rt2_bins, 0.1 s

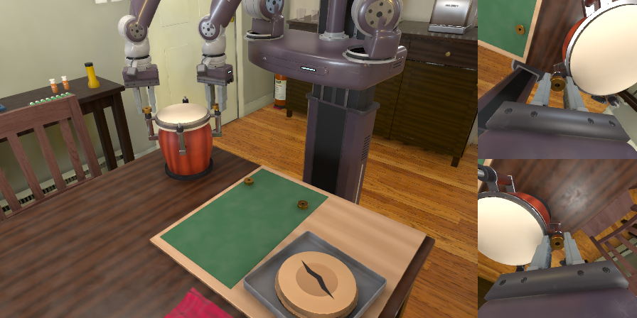R 474 -265 215, 0 0 -100, 88 -47 0, 28. L 310 -137 213, 0 0 -100, 35 -94 0, 28. Base. Camera 895 634 597, -56 -65 -51, -75 67 -3

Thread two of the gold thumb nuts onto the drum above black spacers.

0 128 128 128 129 128 82 207 128 128 128 128 128 82 207 128 128 128
